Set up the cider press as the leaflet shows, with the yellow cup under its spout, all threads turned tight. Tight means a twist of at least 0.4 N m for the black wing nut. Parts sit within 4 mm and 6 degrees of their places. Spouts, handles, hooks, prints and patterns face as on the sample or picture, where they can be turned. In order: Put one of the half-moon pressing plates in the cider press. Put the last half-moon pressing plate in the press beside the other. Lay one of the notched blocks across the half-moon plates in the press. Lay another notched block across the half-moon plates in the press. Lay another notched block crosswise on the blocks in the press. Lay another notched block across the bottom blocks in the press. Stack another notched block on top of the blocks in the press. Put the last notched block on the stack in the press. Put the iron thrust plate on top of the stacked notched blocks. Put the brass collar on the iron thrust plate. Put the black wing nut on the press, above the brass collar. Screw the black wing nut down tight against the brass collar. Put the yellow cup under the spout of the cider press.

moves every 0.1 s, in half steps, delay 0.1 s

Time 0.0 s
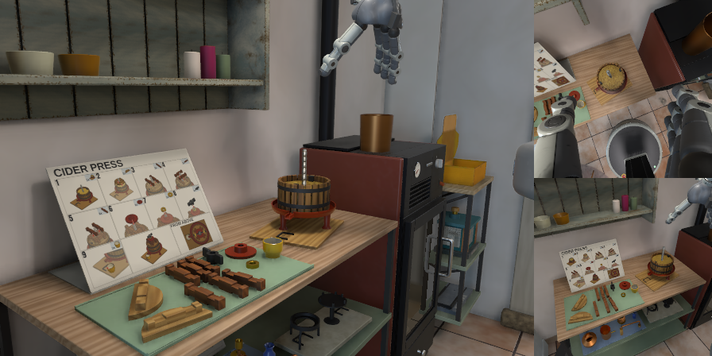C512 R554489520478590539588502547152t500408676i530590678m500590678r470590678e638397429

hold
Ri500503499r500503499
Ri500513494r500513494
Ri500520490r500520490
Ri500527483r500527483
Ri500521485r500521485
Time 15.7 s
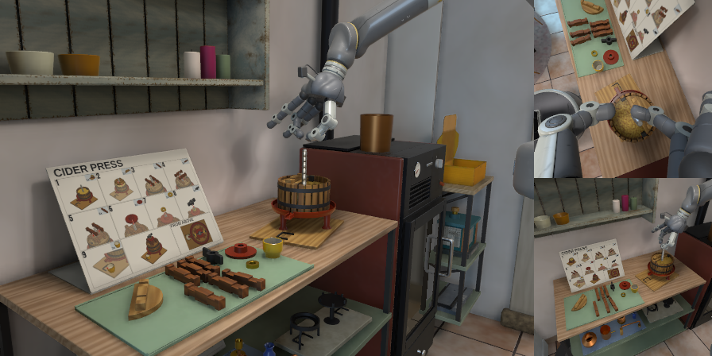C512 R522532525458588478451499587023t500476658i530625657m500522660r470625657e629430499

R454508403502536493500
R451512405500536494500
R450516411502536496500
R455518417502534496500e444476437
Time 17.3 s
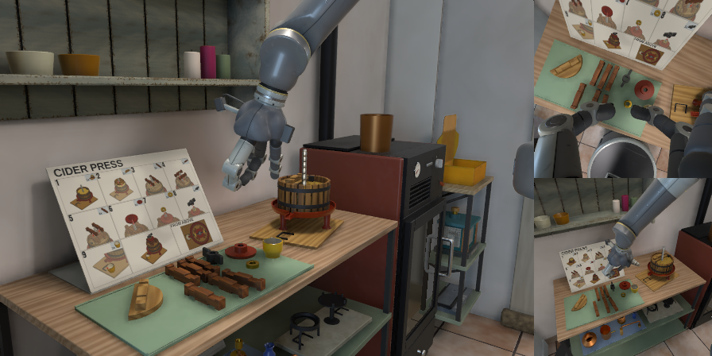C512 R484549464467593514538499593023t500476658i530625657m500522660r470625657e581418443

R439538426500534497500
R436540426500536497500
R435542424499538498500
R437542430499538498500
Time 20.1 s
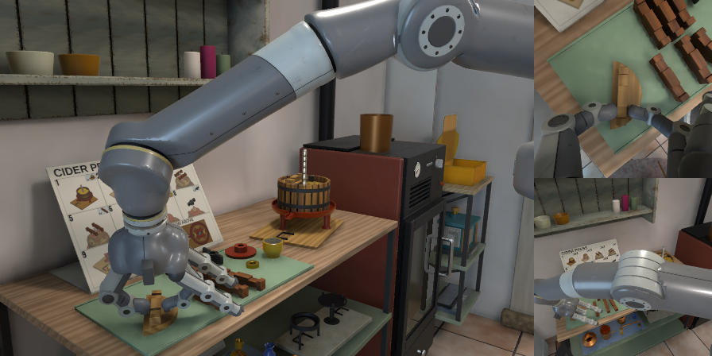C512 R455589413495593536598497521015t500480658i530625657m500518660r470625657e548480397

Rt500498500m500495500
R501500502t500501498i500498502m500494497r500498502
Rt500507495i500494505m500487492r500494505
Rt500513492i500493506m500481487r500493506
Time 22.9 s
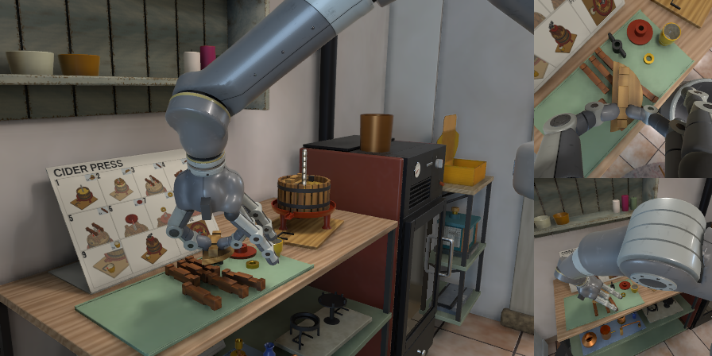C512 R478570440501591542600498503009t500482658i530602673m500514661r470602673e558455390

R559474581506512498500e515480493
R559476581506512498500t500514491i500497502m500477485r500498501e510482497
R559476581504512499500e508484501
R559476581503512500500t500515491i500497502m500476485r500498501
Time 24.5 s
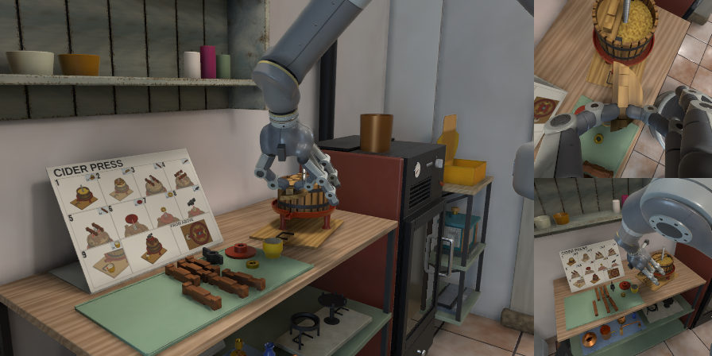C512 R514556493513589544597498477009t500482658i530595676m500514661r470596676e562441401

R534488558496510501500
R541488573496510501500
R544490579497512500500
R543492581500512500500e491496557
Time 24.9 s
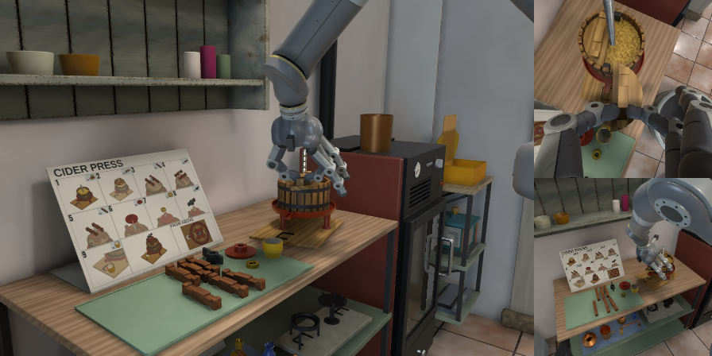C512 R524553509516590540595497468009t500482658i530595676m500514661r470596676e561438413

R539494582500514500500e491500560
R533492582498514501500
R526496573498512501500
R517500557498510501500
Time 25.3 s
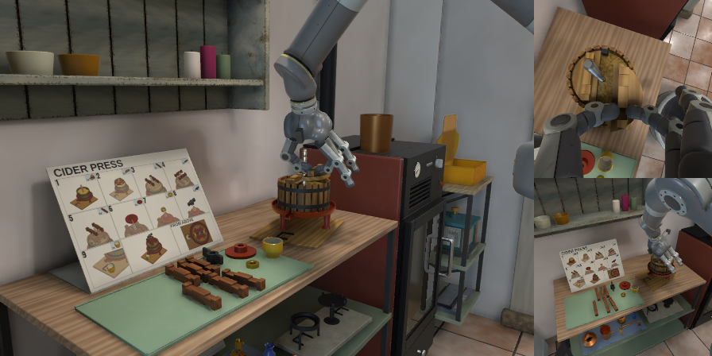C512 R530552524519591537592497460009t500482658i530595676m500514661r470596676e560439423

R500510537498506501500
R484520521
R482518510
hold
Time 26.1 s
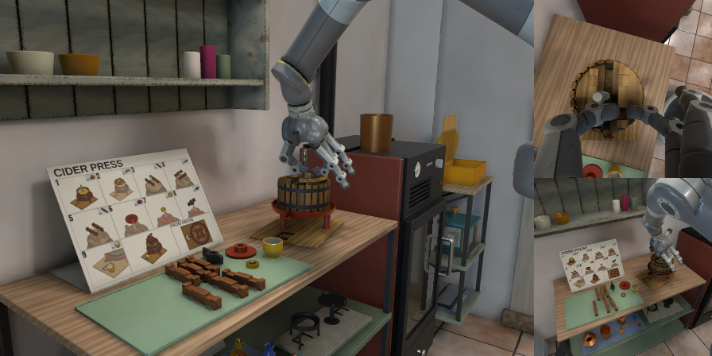C512 R529555532520591536590497456009t500482658i530595676m500514661r470596676e556444432

R501514502
R500512500
R500518500
R500524500
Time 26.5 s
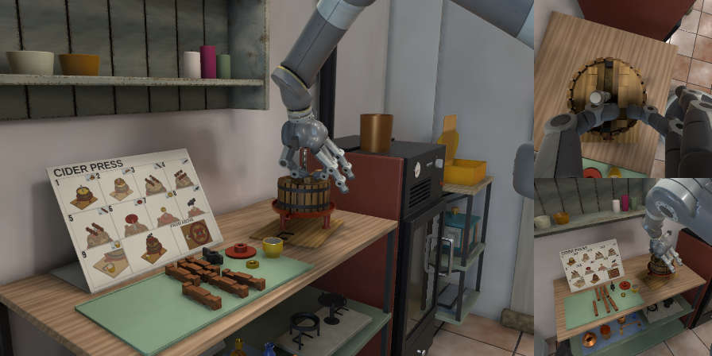C512 R529558532520591536590497457009t500482658i530595676m500514661r470596676e555445432

R501516502
R502514499
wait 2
R502510499
R502506496
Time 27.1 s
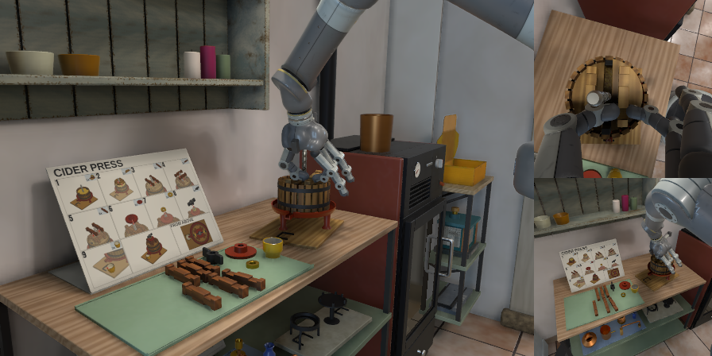C512 R529559532520591536590498456009t500483658i530595676m500515661r470596676e555446432

hold
hold
R499502498
R497500500
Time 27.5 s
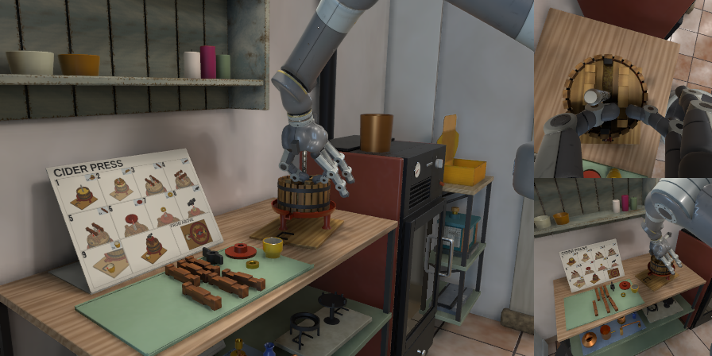C512 R529560532520591536590497456009t500483658i530595676m500514661r470596676e555446432

hold
R499502498
R502504499
R502506499
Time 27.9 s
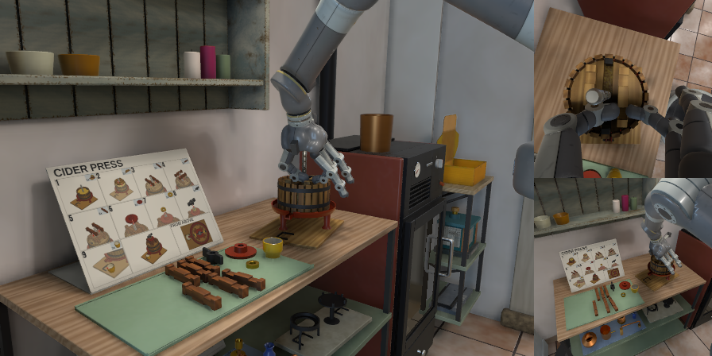C512 R529560532520591536590497456009t500483658i530595676m500514661r470596676e555447432

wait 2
Rt500508496m500487493
Rt500500499m500499500
R503506497t500498500m500501500
R503504497t500497500m500503500
R503504497t500496500m500505500
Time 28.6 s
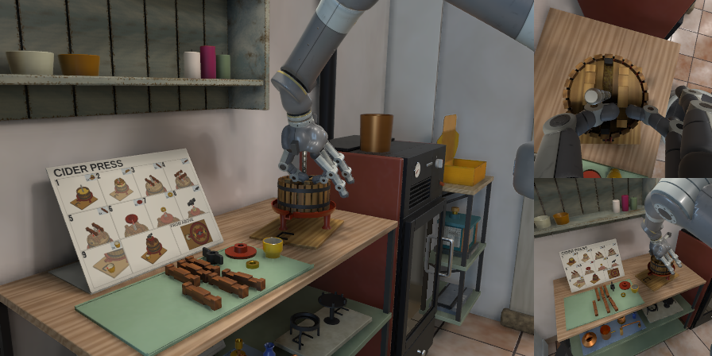C512 R529560532520591536590497457010t500481658i530595676m500514660r470596676e555446432

R503502497t500496500
Rt500496500m500503500
R503498497t500496501
R505476493
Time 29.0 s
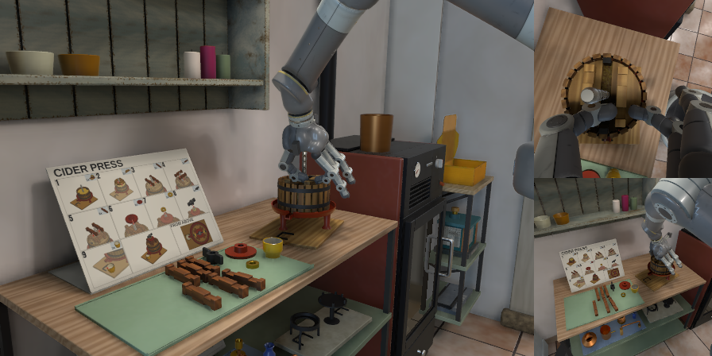C512 R529560531520591536590497457017t500478657i530595676m500519660r470596676e555446432

R503456485t500495501i500507497m500505501r500507497
R493460464494502502500t500489501i500517491m500512500r500516491
R477480443488506505500t500485505i500519489m500520508r500517490
R454498431487510506500t500482514i500516489m500524517r500516489
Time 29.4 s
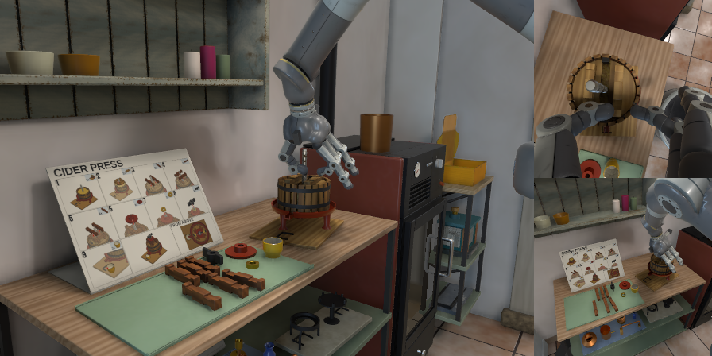C512 R529554527519592534590497456028t500473659i530602673m500524661r470603673e558441429

R435510424484510509500t500473516i500513490m500521514r500514490
R428516425484508509500t500475511i500510492m500522508r500511492
R428520428488508508500t500483505i500507494
R425524427490508506500m500509501r500502498
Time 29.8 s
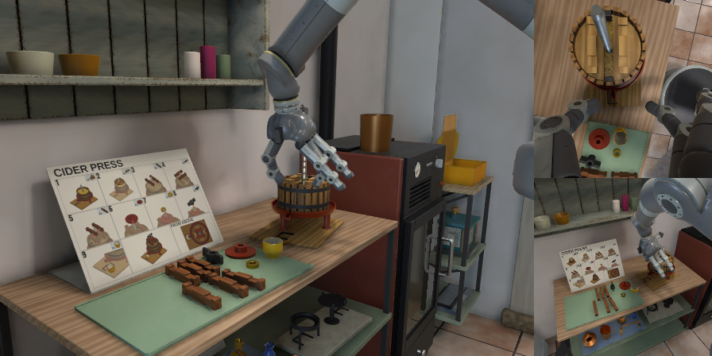C512 R517555511516596523587498450083t500446674i530621660m500552677r470622659e558441425

R425524428491508505500e485526492
R425524428492508507500t500499499i500501499r500502498
R426524429492506507500t500499500r500504497
R426528426494506505500
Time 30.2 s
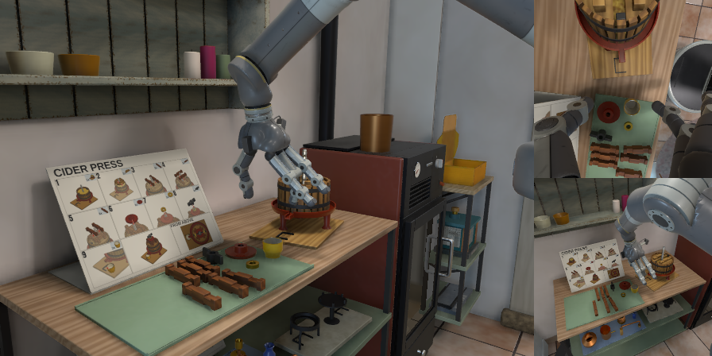C512 R500560494513598516583498445100t500437676i530624657m500561678r470622660e554448422

R426528429494506505500r500502498
R428528428494506505500
R428528428494506505500
R428530428492508507500
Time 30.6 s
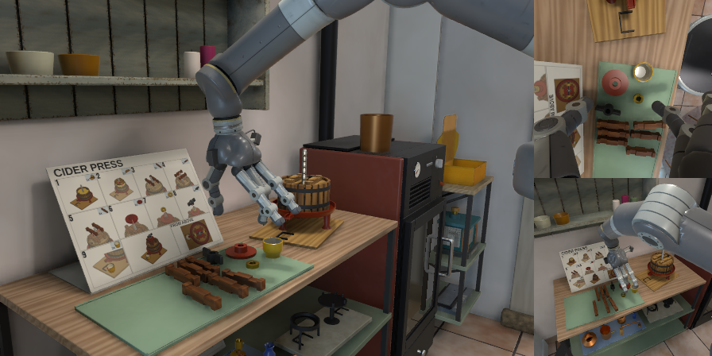C512 R483566478511599511580498441101t500436676i530624657m500561678r470625657e550457419

R429532429492508509500
R433532431492508509500e485552492
R437530433491508511500e484556490
R449528444491506511500
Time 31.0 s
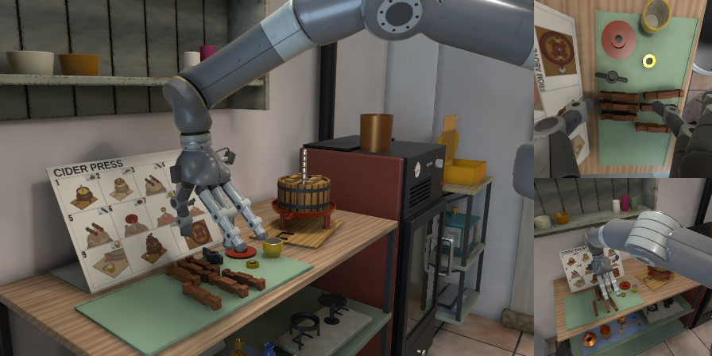C512 R467573462507600505577498436101t500436676i530624657m500561678r470625657e546469417

R463522460492504509500
R480510480
R495502494497502503500
hold
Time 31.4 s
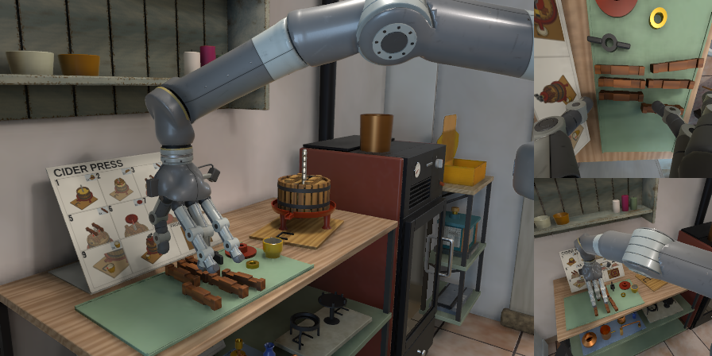C512 R459578452502600500574499433101t500436676i530624657m500561678r470625657e544477417

hold
hold
hold
R500516503
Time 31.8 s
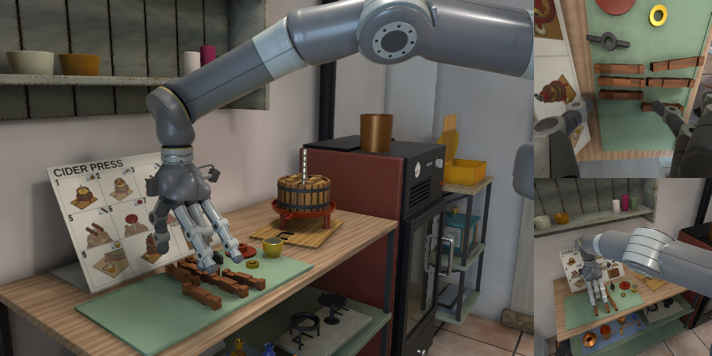C512 R459578452501600499574498433101t500436676i530624657m500561678r470625657e544476417

R500534503501500502500t500505500m500495500
R500542503t500506500e495530494
R500534500t500505500m500495500e496528493
R500520500m500495500
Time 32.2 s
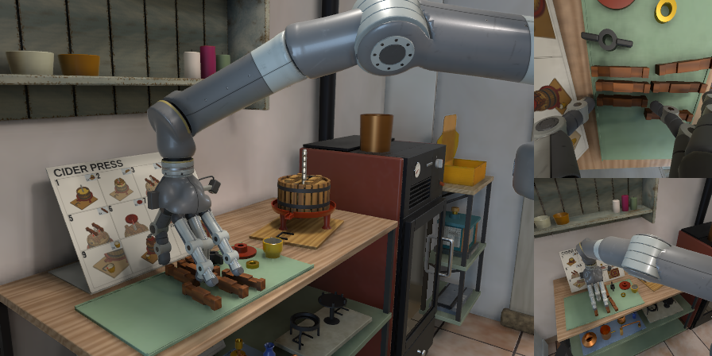C512 R459585452501600499574499432094t500440676i530624657m500557678r470625657e543480417

Rm500495500
Rt500502500m500499500
Rt500501500m500496500r500499501
Rt500507500i500495504m500487499r500495505
Rt500513500i500493506m500478498r500493506
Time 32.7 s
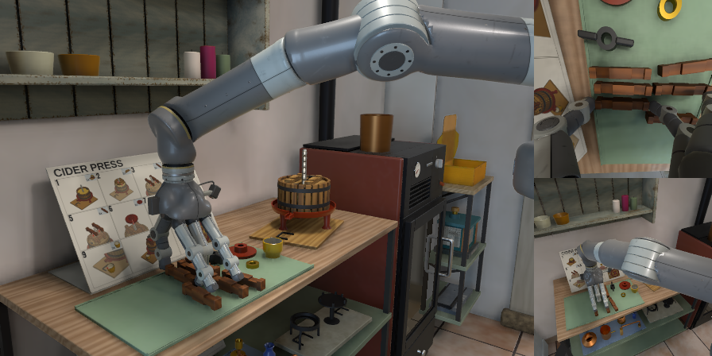C512 R459587452500600499574499433090t500441676i530624657m500554678r470625657e543482417

Rt500515499i500492506m500477497r500493506
Rt500518499i500492506m500476497r500492506
R501492502i500492506r500492506
R500482500i500492505r500492506
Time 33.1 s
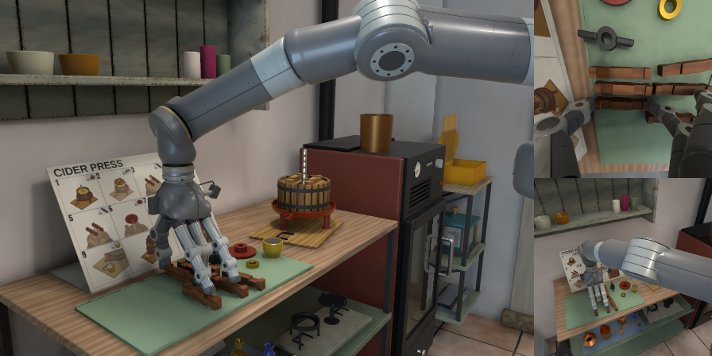C512 R459587452500600499574499433086t500442676i530616664m500551678r470617664e543482417

R500470500i500492505r500492505
R503464500i500492505r500493505
R501458502i500492505r500495503
R500460500i500492504r500496502
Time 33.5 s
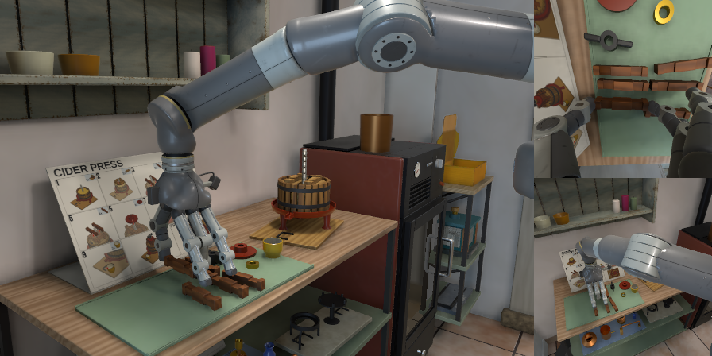C512 R459581452500600499574499433086t500442676i530606670m500551678r470607671e544478416

R500476500i500492504r500499500
Ri500493503r500498501
Rr500496502
R500500500
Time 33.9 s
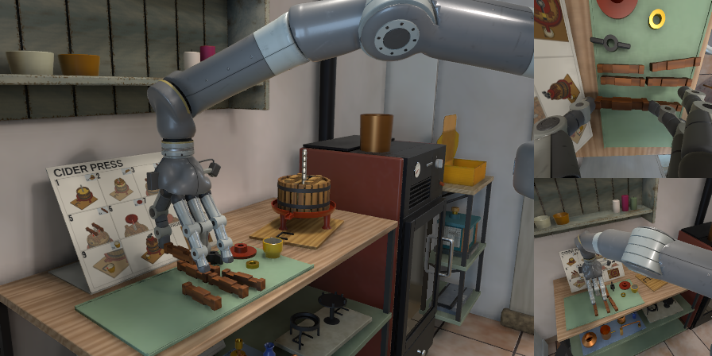C512 R459575452500600499574499433086t500442676i530597675m500551678r470604672e544475415

R501496502500498500500
R512476514500496500500r500497501
R523452530500494500500
R537438550502492499500r500497501
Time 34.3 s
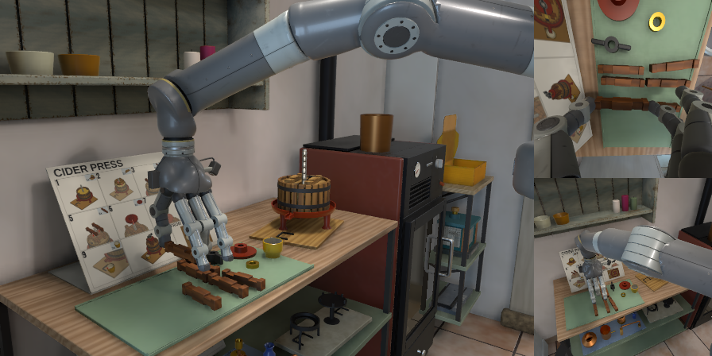C512 R460574453500600499575499434086t500442676i530595676m500552678r470599675e545473415

R547440565502492499500r500497501
R551444572502494499500
R552446576502494499500
R552450579500494497500
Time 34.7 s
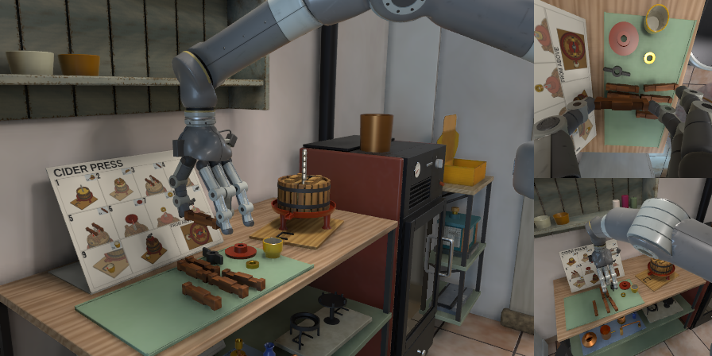C512 R469560467500600500578500438086t500442676i530595676m500552678r470595676e549460417

R553454581500496497500
R555456582500496500500
R555456579500494500500
R553458581
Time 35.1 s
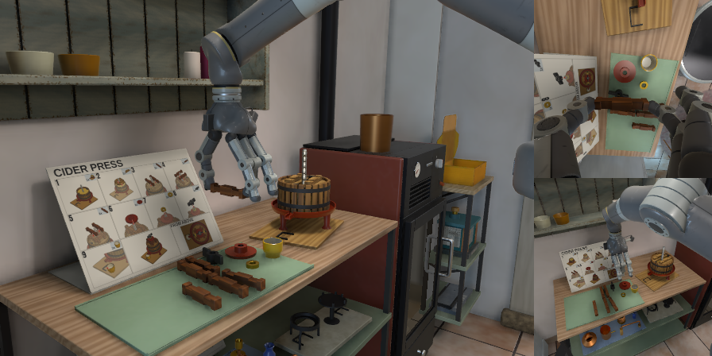C512 R481550484501600500581500441086t500442676i530595676m500552678r470595676e553449425

R553460581502496499500
R555462582502494499500
R555460582
R556462584499496498500
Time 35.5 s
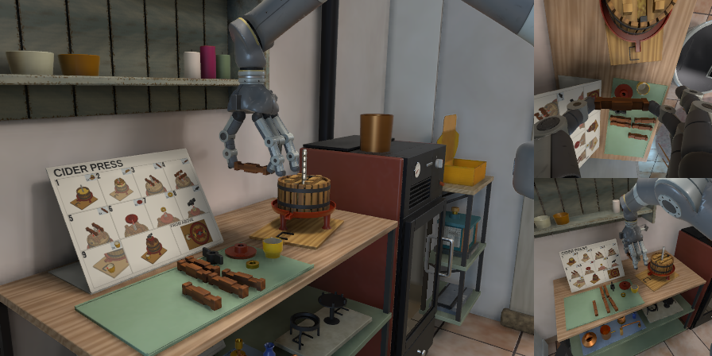C512 R493541502501600501583500445086t500442676i530595676m500552678r470595676e557442433

R556466584499494498500
R556468587
R554470585500496500500
R557474585500494500500
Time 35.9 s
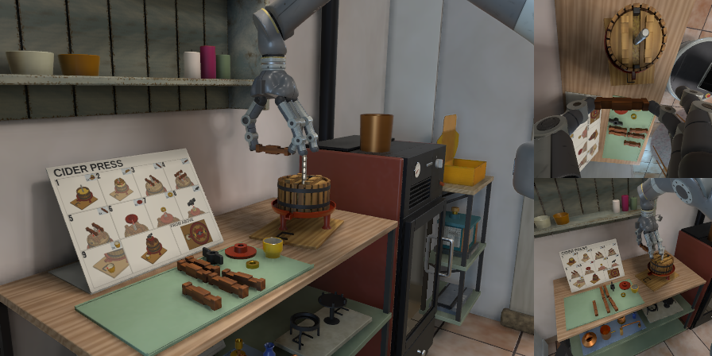C512 R506533521501600500585499448086t500442676i530595676m500552678r470595676e561439444

R559480584500494500500
R560494580500494500500
R557510570498496501500
R547530552498496501500
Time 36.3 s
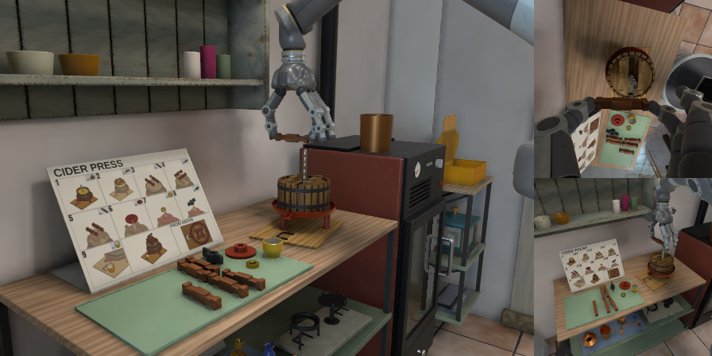C512 R519529540501600500588499452086t500442676i530595676m500552678r470595676e566438456

R536548533501496502500
R523570509
R515578493500498500500
R508566488
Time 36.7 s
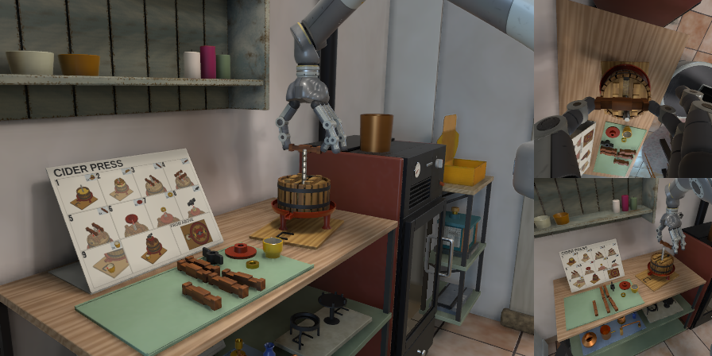C512 R527540547500600499589499454086t500442676i530595676m500552678r470595676e566441462

R504548489
R501524492
hold
hold
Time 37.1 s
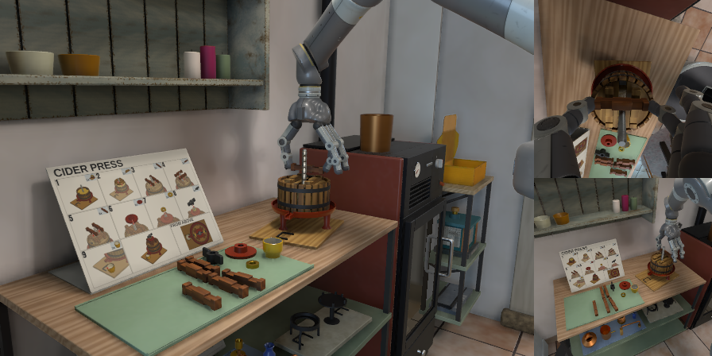C512 R528551545501600499589499455086t500442676i530595676m500552678r470595676e564444462

hold
R500504500500502500500
R500508500500504500500
R500510500
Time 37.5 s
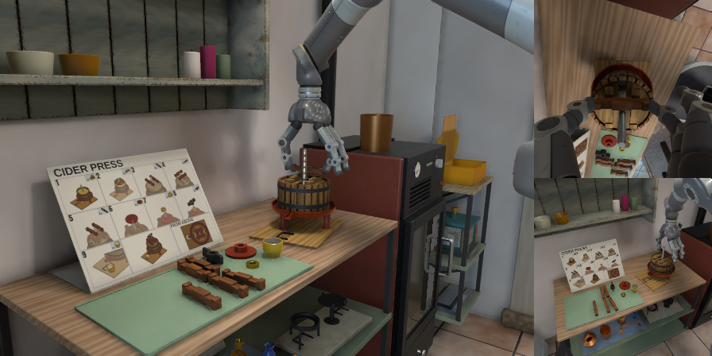C512 R528551545501600499589499454086t500442676i530595676m500552678r470595676e564444462

R500510500
R500514500
R500516500
R500510500
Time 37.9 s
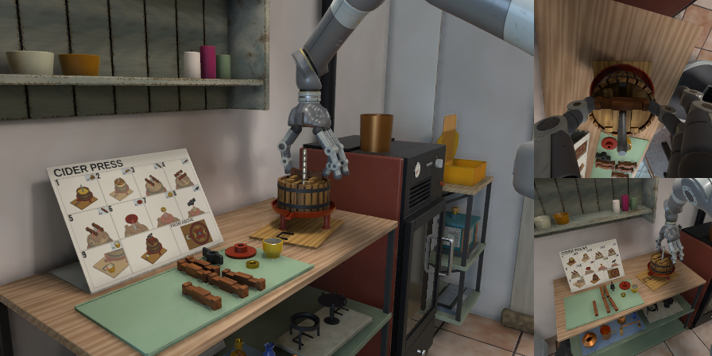C512 R528554545501600499588499453086t500442676i530595676m500552678r470595676e563445463

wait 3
Rt500509500m500487499
Rt500499500m500499500
R500500500t500499500m500501500
Rt500498500m500502500
Rt500497500m500503500
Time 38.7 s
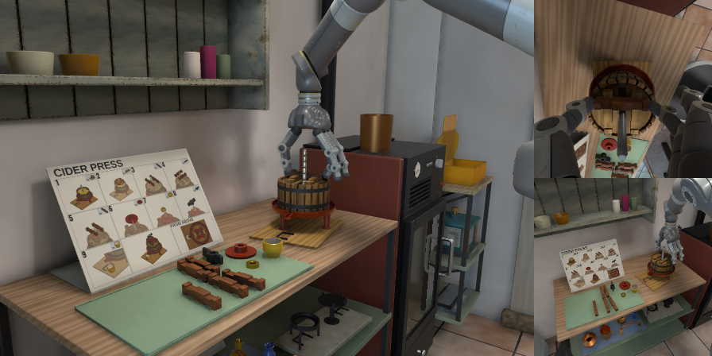C512 R528555545501600499588499453090t500440676i530595676m500554678r470595676e563446463

Ri500502499m500503500r500502499
Rt500497501
Rt500496500i500508496m500505500r500508496
Rt500495500i500516492m500508500r500514492
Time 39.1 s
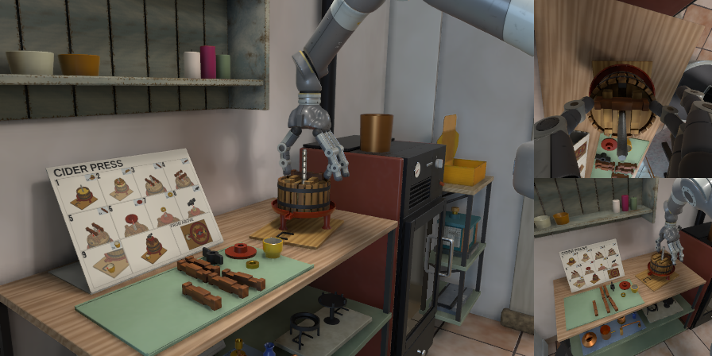C512 R528555545501600499588499453097t500437676i530597674m500557678r470598675e563446463

Ri500519489r500520488
R500498500i500518488r500519488
Rt500500499i500513490m500502500r500514490
R496488493i500509493r500507494
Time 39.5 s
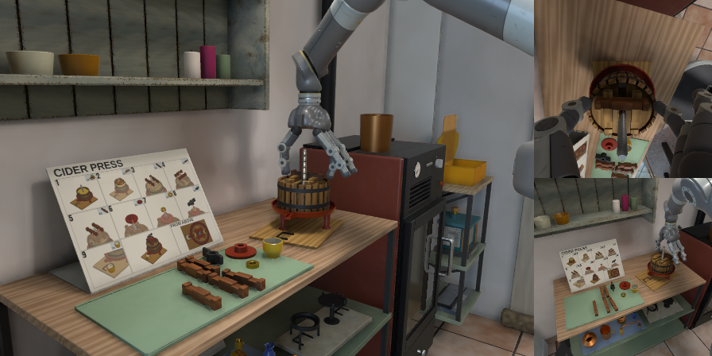C512 R528555545501600499588499453108t500433676i530617663m500564678r470619662e563446463

R492472481497502500500r500503497
R479472457494504502500t500503500i500503498m500497500r500504496
R464488431491506505500t500503501i500499500m500493501r500504496
R452504410490508506500t500502500i500500499m500498500r500505496
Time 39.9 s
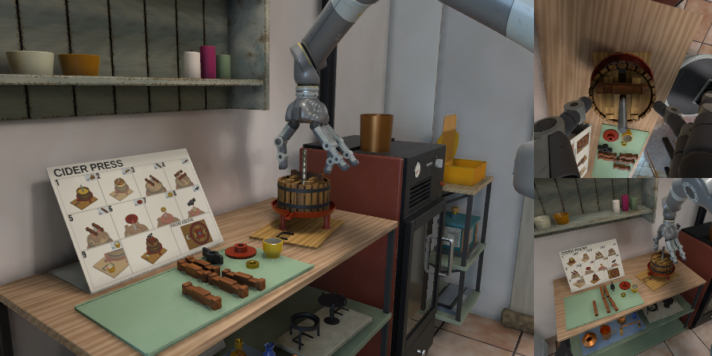C512 R523550536498600495587499451103t500435676i530624658m500561678r470620661e564441458

R448512405490508506500t500505500i500499500m500492500r500504497
R451516405491506505500t500501500m500501500
R452520407491506505500i500503497m500502500r500503497
R451522405493506504500i500503497
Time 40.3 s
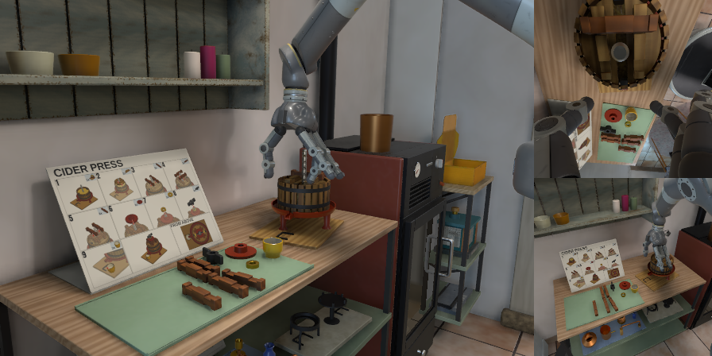C512 R513553517494599490584500446097t500438676i530618662m500558678r470623658e562439450

R451522405493506504500t500499500i500503497
R453522406493506504500i500503497
R455524407493506504500
R453526406495504504500i500505495
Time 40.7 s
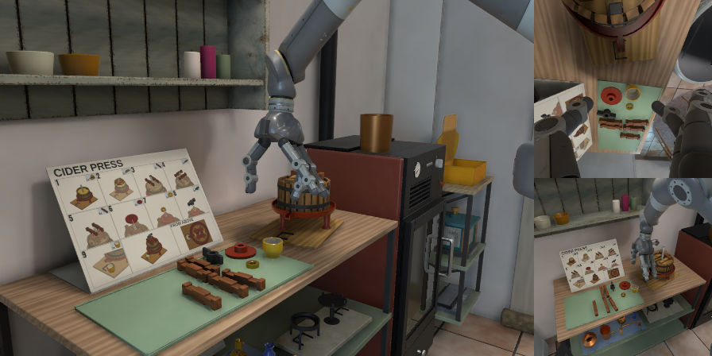C512 R502558496491598485582499442101t500437676i530616665m500561678r470624657e560439440

R452526404495504504500i500506495
R453524406494506505500
R456526409494506505500
R455526407494504505500i500505496
